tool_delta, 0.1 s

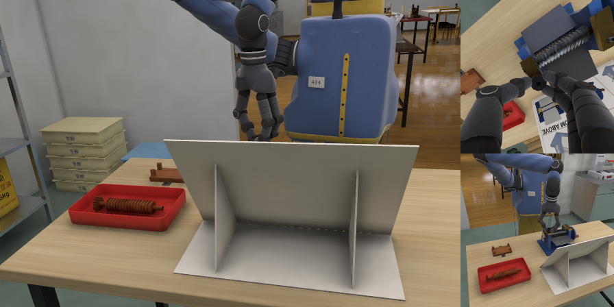R 44 319 892, 0 100 -1, 65 0 -76, 18, tips 0 -21 175, 15 19 177, -15 20 177. Camera 492, -3 38 93, 100 7 0

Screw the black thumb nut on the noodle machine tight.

R501500500500500543485t500518492i500487495m500485494
